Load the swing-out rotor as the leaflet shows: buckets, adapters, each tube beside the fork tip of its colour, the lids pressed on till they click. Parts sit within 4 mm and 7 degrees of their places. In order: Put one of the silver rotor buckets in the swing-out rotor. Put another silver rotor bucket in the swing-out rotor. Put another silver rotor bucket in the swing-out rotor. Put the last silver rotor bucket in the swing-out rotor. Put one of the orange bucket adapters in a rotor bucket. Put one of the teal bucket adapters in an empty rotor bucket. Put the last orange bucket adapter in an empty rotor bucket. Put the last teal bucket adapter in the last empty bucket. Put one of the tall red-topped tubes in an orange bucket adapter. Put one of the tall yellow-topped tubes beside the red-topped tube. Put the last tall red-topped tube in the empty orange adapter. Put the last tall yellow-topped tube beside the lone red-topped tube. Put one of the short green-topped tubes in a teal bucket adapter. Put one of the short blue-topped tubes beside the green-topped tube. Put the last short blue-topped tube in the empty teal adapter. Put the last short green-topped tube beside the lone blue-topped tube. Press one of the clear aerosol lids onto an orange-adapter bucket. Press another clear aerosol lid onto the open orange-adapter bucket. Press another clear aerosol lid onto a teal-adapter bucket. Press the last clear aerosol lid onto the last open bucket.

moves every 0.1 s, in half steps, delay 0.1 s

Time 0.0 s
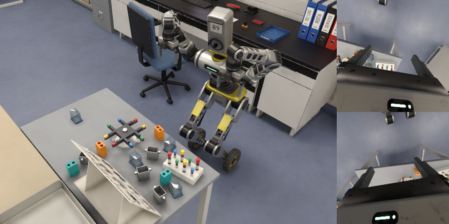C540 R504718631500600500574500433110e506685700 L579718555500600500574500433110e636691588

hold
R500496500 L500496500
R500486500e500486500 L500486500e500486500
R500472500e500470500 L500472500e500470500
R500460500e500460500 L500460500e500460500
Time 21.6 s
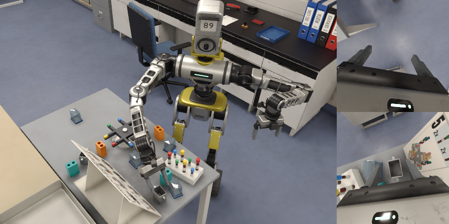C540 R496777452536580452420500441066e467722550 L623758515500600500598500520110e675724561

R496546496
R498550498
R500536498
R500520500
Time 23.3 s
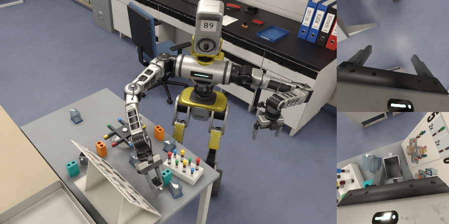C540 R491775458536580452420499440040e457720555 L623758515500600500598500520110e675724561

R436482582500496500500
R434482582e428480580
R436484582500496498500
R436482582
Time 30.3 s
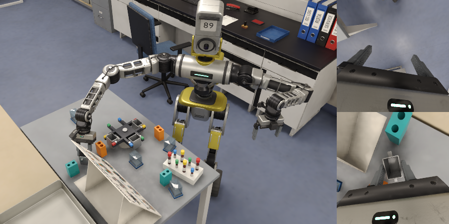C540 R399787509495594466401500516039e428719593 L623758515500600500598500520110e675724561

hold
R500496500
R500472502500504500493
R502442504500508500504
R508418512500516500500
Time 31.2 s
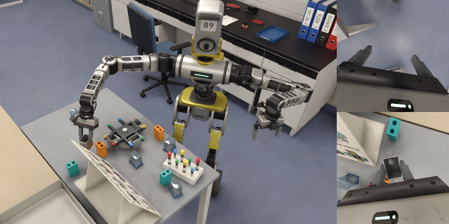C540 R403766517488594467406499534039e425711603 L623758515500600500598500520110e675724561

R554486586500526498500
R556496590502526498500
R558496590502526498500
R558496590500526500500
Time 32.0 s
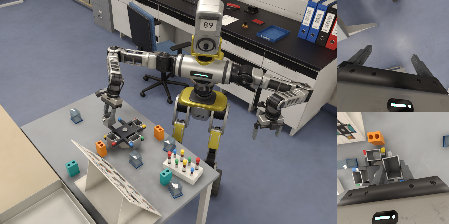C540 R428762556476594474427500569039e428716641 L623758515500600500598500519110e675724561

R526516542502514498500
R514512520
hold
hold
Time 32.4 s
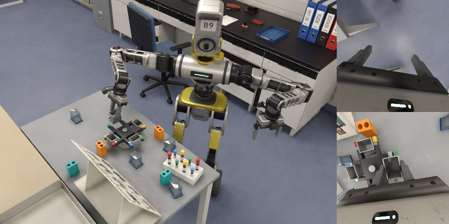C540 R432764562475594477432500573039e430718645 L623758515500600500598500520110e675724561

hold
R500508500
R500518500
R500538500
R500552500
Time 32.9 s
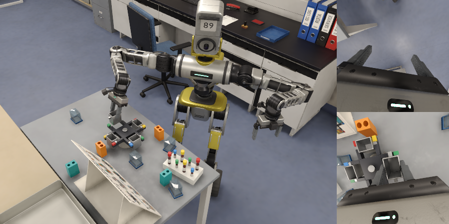C540 R432766562475594477432500573039e430718645 L623758515500600500598500520110e675724561

R500554500
R500546500
R500538500
R500528500
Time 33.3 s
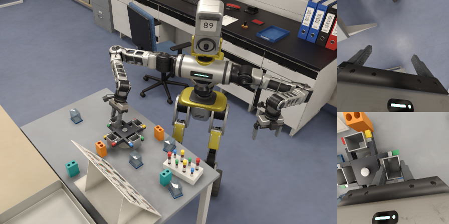C540 R432778562475594477432500573039e430717644 L623758515500600500598500520110e675724561

R502516502
hold
hold
hold
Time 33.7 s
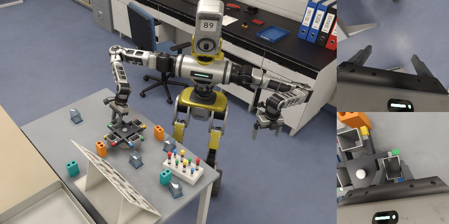C540 R432781562475594476432500573039e429717644 L623758515500600500598500520110e675724561

R500502500500500500512
hold
hold
hold
R500484500
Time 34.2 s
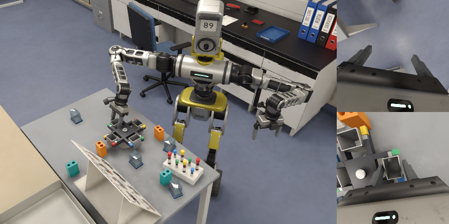C540 R432781562475594476432500573051e429717644 L623758515500600500598500520110e675724561

R500458500
R496442488504502496500
R488440466508502492500
R478458440512500488524
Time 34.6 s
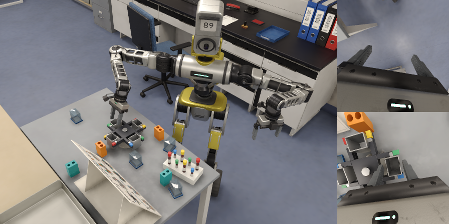C540 R431774561475594477432500574051e429717644 L623758516500600500598500520110e675724561

R470488420514500484500
R466510408514502482500
R466518404514502484500e492472382
R466518406514502486500
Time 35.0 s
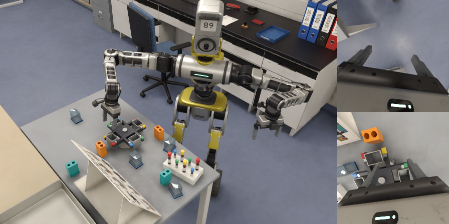C540 R425770543488599489433500574075e424711617 L623758515500600500598500520110e675724561

R464514408514502486500
R472522426512500486500
R482526450508500490500
R490524474
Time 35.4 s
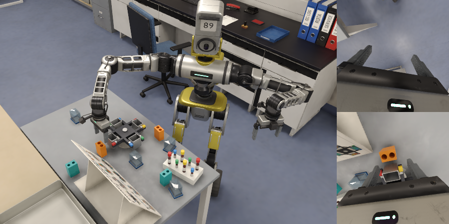C540 R419774526498600498433500575075e426709599 L623758515500600500598500520110e675724561

hold
R498504500500500500500
R498500500
hold
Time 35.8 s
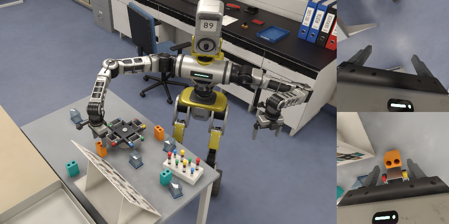C540 R418777523500600500434500575075e428711593 L623758515500600500598500520110e675724561

hold
R500516500
R500530500500502500500
R500532498
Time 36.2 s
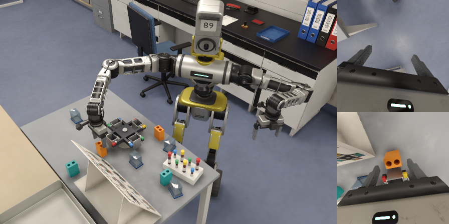C540 R418779523500600500434500575075e428712593 L623758515500600500598500520110e675724561

R500524500
R500512500
R500504500
hold
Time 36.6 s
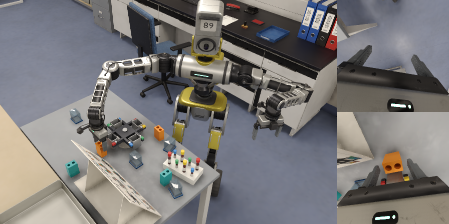C540 R418783522500600500434500575075e428713592 L623758515500600500598500520110e675724561

R500500500500500500468
hold
hold
hold
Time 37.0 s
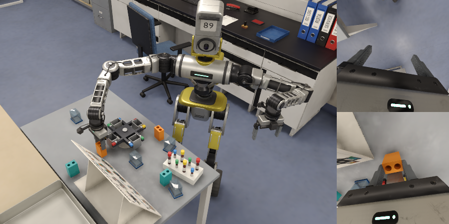C540 R418783522500600500434500575048e428713592 L623758515500600500598500520110e675724561

R500496500
R500468502500500500493
R502436502500498500504
R510408506
R520398514500498500500
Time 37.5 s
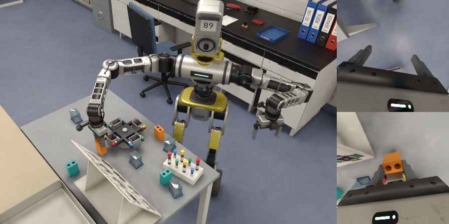C540 R418774523500600500434500575048e428709595 L623758515500600500598500520110e675724561

R540410530500498500500
R556436544502496500500
R554472542
R542498532
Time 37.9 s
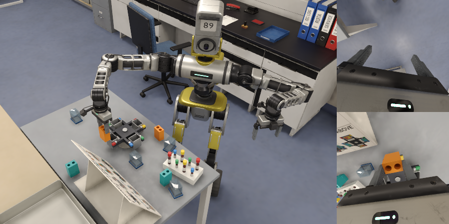C540 R427757530499600499432500573048e426706603 L623758515500600500598500520110e675724561

R522508516
hold
hold
R500500500
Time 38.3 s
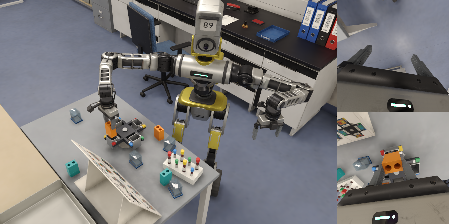C540 R431758533500600500432500573048e425706605 L623758515500600500598500520110e675724561

hold
R500508500
R500518498e500498502
R500520498
R500520498
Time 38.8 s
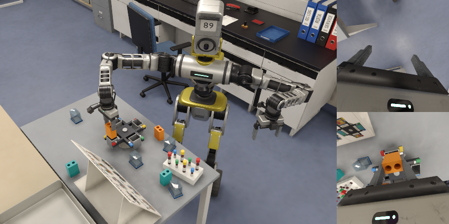C540 R431760533500600500432500573048e425706604 L623758515500600500598500520110e675724561

R500534500
R500548500
R500556500
R500554500
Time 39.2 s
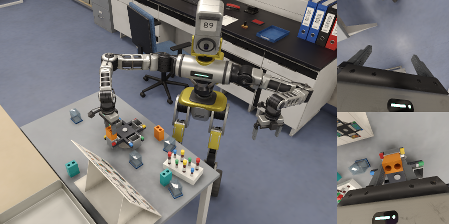C540 R431769533500600500432500573048e425709604 L623758515500600500598500520110e675724561

R500538500
R500522500
R500510500
hold
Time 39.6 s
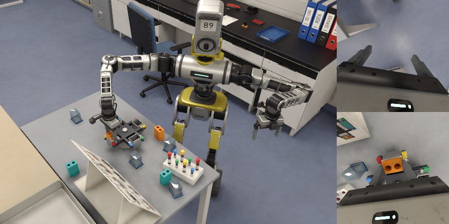C540 R431776533500600500432500573048e425710604 L623758515500600500598500520110e675724561

hold
R500504500500500500514
hold
hold
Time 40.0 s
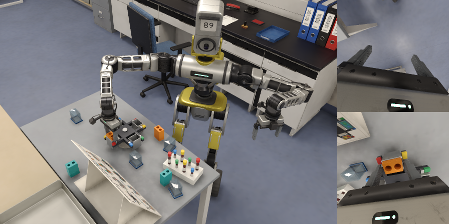C540 R431776533500600500432500573062e425711604 L623758515500600500598500520110e675724561

hold
R500494502
R500472500500498500500
R504450498500494500500
R518446488500484500500
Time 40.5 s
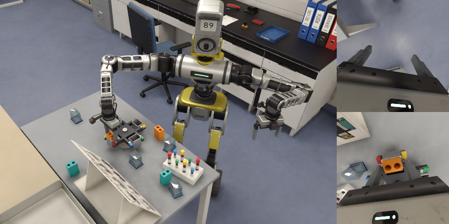C540 R431772533500600500431500572062e425709604 L623758515500600500598500520110e675724561

R532456474500472500514
R546480462500464500500e510484460
R556500456500464500500e514486450
R560510454500464500500
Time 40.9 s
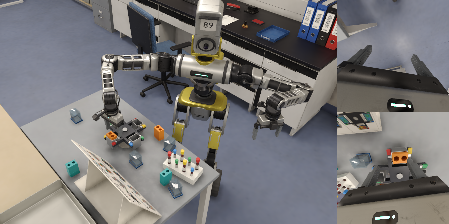C540 R439765527500600500417500556076e427706596 L623758515500600500598500520110e675724561

R558510454500464500500
R558512454500464500500
R560512454500464500500
R558510454500464500500
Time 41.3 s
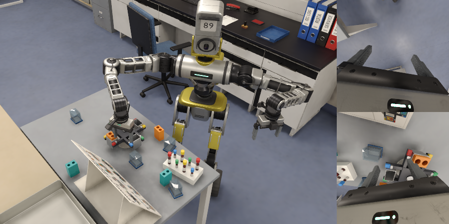C540 R450767518500600500406500535076e431706587 L623758515500600500598500520110e675724561

R558510454500464498500
R558510454500464498500
R560512454500464500500
R560512454498466500500
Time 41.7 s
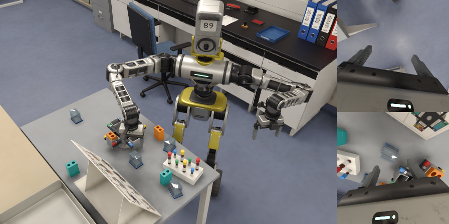C540 R465770507500600501400500505076e440707571 L623758515500600500598500520110e675724561

R558510454498466500500
R558510454500464500500e548498450
R558510454500464500500e550502452
R558508454498464500500
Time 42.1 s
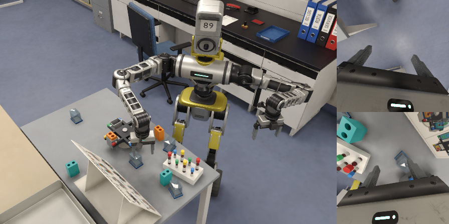C540 R476772498500600500402500481076e447708563 L623758515500600500598500520110e675724561

R558510454498464500500
R558512454500464500500
R558510454500466500500
R556510456500466500500
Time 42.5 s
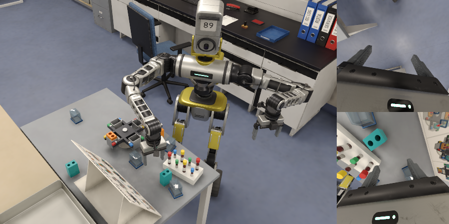C540 R489774488500600500410500456076e460710553 L623758515500600500598500520110e675724561

R552510458498468500500
R542508468498474500500
R530506478498482500500
R516502488
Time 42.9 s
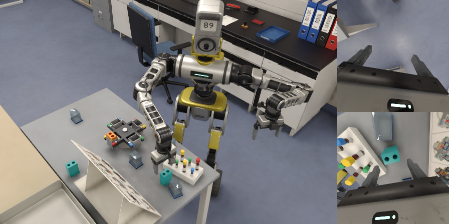C540 R501777479500600500424500435076e476714546 L623758515500600500598500520110e675724561

R504500494500498500500
hold
R500500500
hold
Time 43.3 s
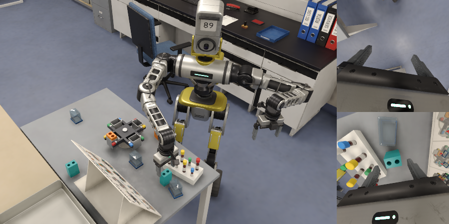C540 R502777478500600500426500433076e477714545 L623758515500600500598500520110e675724561

hold
R498514498
R498528498
R500532500
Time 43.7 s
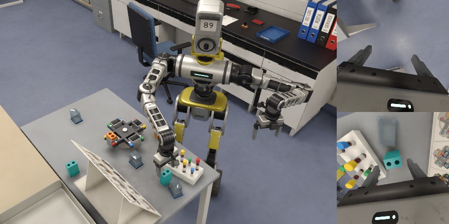C540 R502780478500600500426500433076e478716545 L623758515500600500598500520110e675724561

R500524500
R500512500
hold
hold
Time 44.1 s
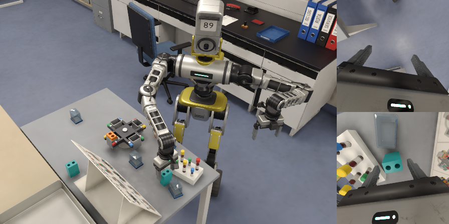C540 R502783478500600500426500433076e478717545 L623758515500600500598500520110e675724561

R500500500500500500467
hold
hold
hold
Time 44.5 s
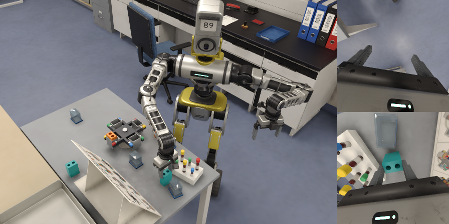C540 R502783478500600500426500433048e478717545 L623758515500600500598500520110e675724561

R500486500
R498460504500498500493
R488438518500500500504
R470430540500500500500
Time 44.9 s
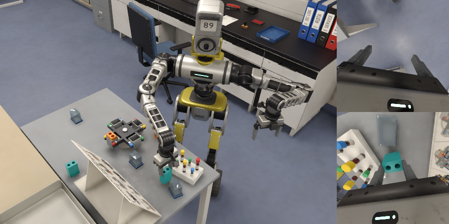C540 R501777478500600500426500433048e477715545 L623758515500600500598500520110e675724561

R454440560
R444456574
R440470580
R438476584
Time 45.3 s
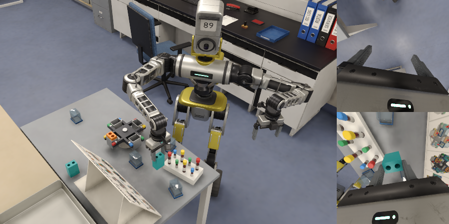C540 R491766492500600499426499433048e459707553 L623758515500600500598500520110e675724561

R438478584
R438478584e430482578
R438476582
R438476582502498500500
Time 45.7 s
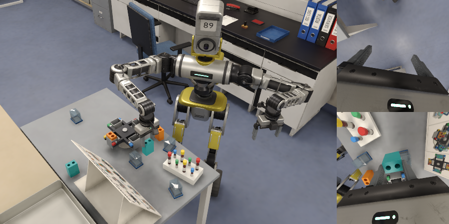C540 R478761510500600499426499433048e442703569 L623758515500600500598500520110e675724561

R440478582
R440482580
R450490568
R464504550
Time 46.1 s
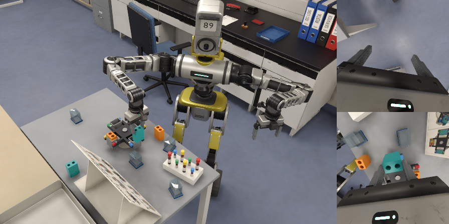C540 R465757527500600499427500432048e431703588 L623758515500600500598500520110e675724561

R478508528
R490506510
hold
R500500500
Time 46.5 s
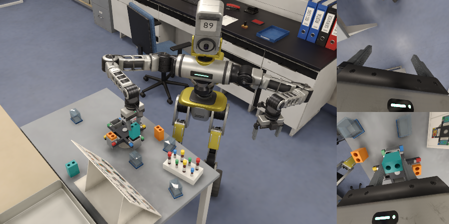C540 R461758532500600500427500432048e428705595 L623758515500600500598500520110e675724561

hold
R500504500
R498510498
R498516498
R500518498
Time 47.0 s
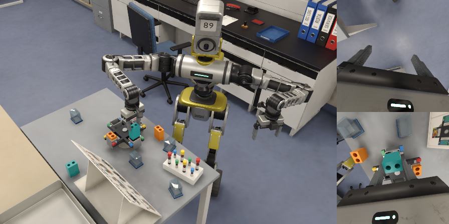C540 R461759532500600500427500432048e428705595 L623758515500600500598500520110e675724561

R500528500
R500542500
R500552500
R500556500e500514496
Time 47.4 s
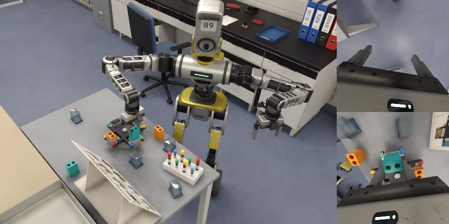C540 R461765531500600500427500432048e428707595 L623758515500600500598500520110e675724561

R500546500e500506498
R500530500
R500514500
R500506500
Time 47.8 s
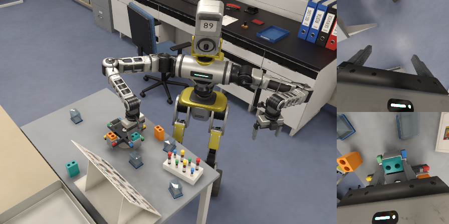C540 R461776531500600500427500432048e428709594 L623758515500600500598500519110e675724561

hold
hold
R500504500500500500514
hold
R500502500
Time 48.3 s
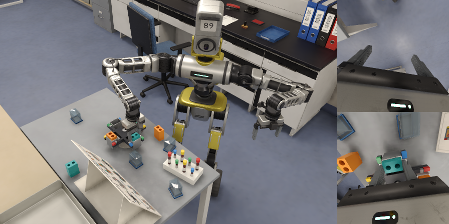C540 R461776531500600500427500432060e428710594 L623758515500600500598500520110e675724561

hold
R500482502
R502454502500502500500
R520448514500504500500
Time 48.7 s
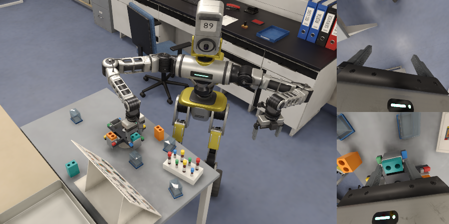C540 R461775532500600500427500432062e428709594 L623758515500600500598500520110e675724561

R550470536500506500500
R574500552500506500497
R584522558500508500500
R586532560500508500500
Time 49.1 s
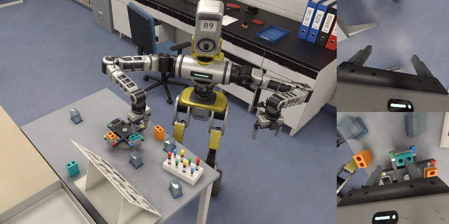C540 R473769540500600500424499435059e428708595 L623758515500600500598500520110e675724561

R584534558500508500500
R572528550500506498500e510502470
R554522538502504498500
R534512524
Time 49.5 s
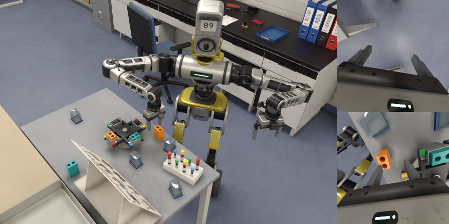C540 R489776552500600499420499439059e430709589 L624758515500600500598500520110e675723561

R514506510500502500500
hold
R500500500
hold
